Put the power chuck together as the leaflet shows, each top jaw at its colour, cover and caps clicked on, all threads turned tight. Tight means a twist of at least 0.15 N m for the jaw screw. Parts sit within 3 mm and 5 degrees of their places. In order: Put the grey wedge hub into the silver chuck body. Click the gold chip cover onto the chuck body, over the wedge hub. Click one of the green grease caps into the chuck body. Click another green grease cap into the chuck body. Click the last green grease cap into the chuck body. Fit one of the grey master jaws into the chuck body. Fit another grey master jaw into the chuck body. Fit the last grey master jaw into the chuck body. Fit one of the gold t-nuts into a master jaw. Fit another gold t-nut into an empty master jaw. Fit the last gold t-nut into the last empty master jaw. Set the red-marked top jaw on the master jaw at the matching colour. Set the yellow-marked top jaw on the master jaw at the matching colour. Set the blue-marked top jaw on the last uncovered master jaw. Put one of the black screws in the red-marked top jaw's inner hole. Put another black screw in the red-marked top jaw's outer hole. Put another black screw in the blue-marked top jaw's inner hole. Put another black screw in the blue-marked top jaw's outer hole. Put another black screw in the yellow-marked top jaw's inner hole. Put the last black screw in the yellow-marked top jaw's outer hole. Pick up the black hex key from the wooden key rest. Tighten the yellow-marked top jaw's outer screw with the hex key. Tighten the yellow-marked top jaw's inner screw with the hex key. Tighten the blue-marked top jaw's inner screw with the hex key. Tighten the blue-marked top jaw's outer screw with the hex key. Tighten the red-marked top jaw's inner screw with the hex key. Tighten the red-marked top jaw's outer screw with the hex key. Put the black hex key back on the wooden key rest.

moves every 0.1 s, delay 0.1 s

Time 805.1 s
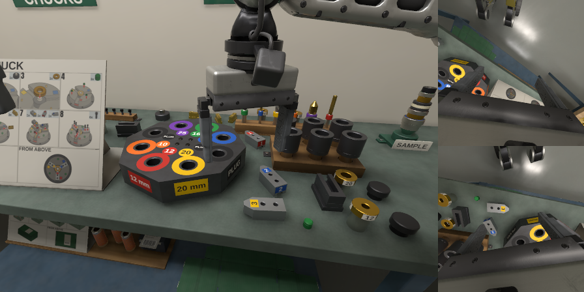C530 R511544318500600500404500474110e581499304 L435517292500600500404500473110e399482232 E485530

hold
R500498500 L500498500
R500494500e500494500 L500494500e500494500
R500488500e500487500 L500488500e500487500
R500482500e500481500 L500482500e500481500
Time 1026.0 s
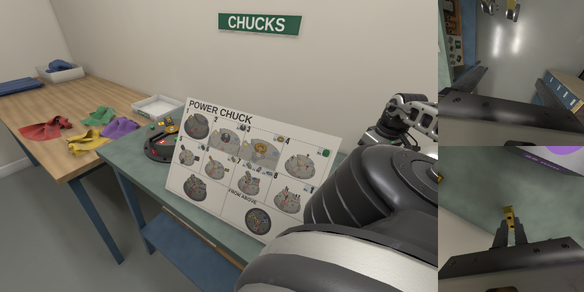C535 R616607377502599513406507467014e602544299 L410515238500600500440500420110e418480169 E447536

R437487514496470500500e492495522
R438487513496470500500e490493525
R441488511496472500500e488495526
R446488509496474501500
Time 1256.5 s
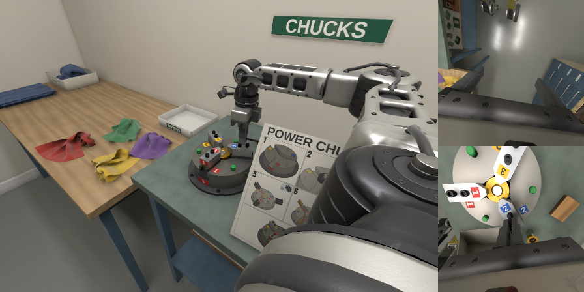C535 R520592385500600500544500590005e573534337 L410516238500600500440500420110e417480169 E447536

R500502499500510500500
R499502499500516500500
R499502499500522500500
R499502499500519500500
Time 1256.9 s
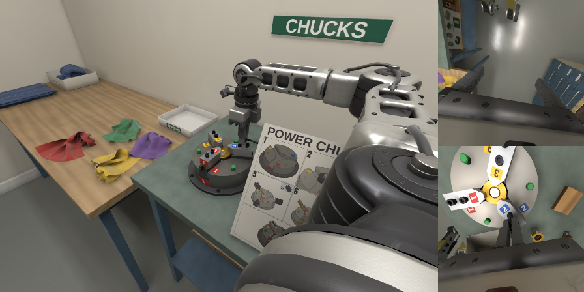C535 R520592384500600500558500581005e573534337 L410516238500600500440500420110e417480169 E447536

R499502499500514500500
R499502499501511500500
R499502499501510500500
R499502499500510500500
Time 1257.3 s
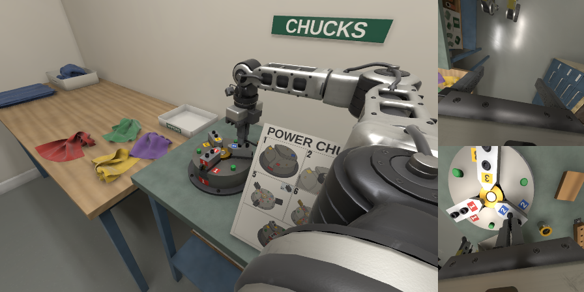C535 R519592384500600500575500566005e573534337 L410516238500600500440500420110e417480169 E447536

R499502499500510500500
R499502499500510500500
R499502499500510500500
R499502499500510500500
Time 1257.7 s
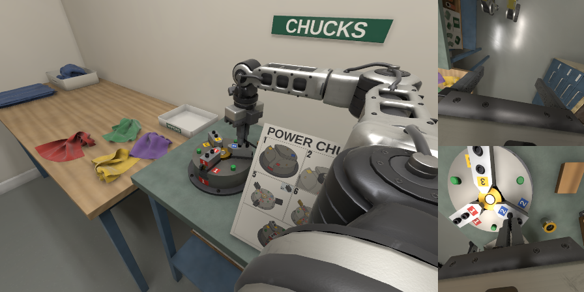C535 R519592384500600500582500557006e573534337 L410516238500600500440500420110e417480169 E447536

R499502499500511500500
R500500500500498500500
hold
hold
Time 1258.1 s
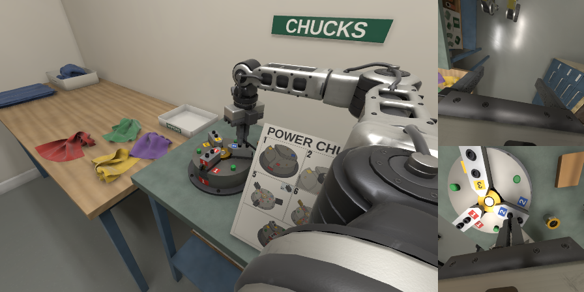C535 R519592383500600499585501552006e573534337 L410516238500600500440500420110e417480169 E447536

hold
hold
R500500500500498500500
R500499500500497500500
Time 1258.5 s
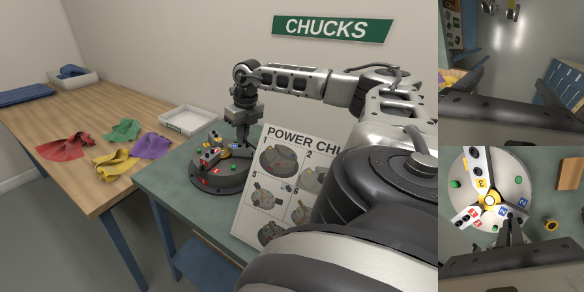C535 R519592383500600500583500555005e573534337 L410516238500600500440500420110e417480169 E447536

R500496500
R500493500
R500491500
R500491500
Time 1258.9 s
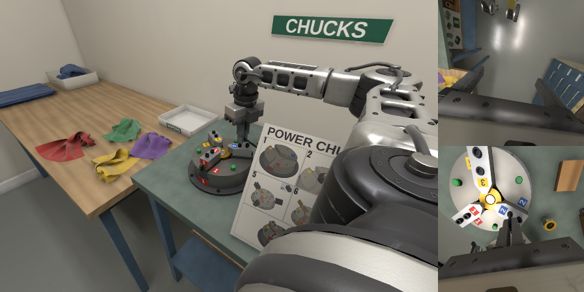C535 R519590384500600500583500556005e574534337 L410516238500600500440500420110e417480169 E447536

R500493500
R500495500
hold
hold
